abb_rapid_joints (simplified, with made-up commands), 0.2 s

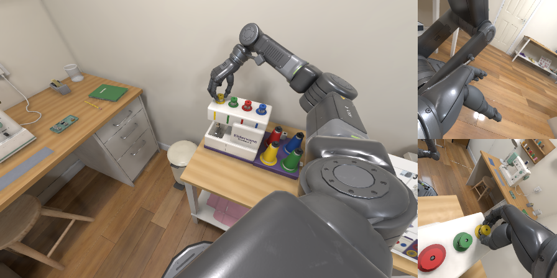R joints 69 65 -54 68 110 -88 -68, 482 -436 1022, 0 0 -100, 35 94 0, 24, tips 15 28 124, 24 66 125, 6 66 126, -10 40 66, -21 39 60. L joints -2 18 -26 32 41 -94 -107, -82 334 539, -77 44 -47, 51 86 -3, 96, tips 15 12 123, 21 -106 124, 4 -106 125, -13 -107 122, -28 -104 102. Torso joints 330. Base. Head -37 49. Camera 60 -49 1418, 51 -40 -76, -61 -80 1
T_ROB_R: MoveAbsJ [69.5,64.7,-54.4,67.9,109.7,-87.6,-67.8], v10, fine, tool0;
T_ROB_R: g_MoveTo 23.5;
T_ROB_R: Set_thumb [15.5,27.6,124.4];
T_ROB_R: Set_index [23.5,66.4,125.3];
T_ROB_R: Set_middle [6.3,65.8,125.9];
T_ROB_R: Set_ring [-9.6,40.2,65.7];
T_ROB_R: Set_little [-21.3,38.9,59.5];
T_ROB_L: MoveAbsJ [-2.2,17.7,-26.4,31.6,41.0,-93.9,-106.6], v10, fine, tool0;
T_ROB_L: g_MoveTo 96.0;
T_ROB_L: Set_thumb [15.0,12.0,123.1];
T_ROB_L: Set_index [21.1,-105.7,124.2];
T_ROB_L: Set_middle [4.0,-106.2,125.3];
T_ROB_L: Set_ring [-12.6,-106.9,121.5];
T_ROB_L: Set_little [-28.2,-104.4,102.2];
Set_torso [330.3];
Set_base [0.0,0.0,0.0];
Set_head [-37.2,48.7];

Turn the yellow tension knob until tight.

T_ROB_R: MoveAbsJ [68.6,65.9,-54.2,70.0,109.6,-85.4,-64.6], v50, fine, tool0;
T_ROB_R: g_MoveTo 22.2;
T_ROB_R: Set_thumb [14.4,27.6,124.4];
T_ROB_R: Set_index [24.5,66.4,125.3];
T_ROB_R: Set_middle [6.3,64.8,124.9];
T_ROB_R: Set_ring [-9.7,40.2,65.9];
T_ROB_R: Set_little [-20.7,38.9,59.1];
Set_base [0.2,-0.1,0.0];
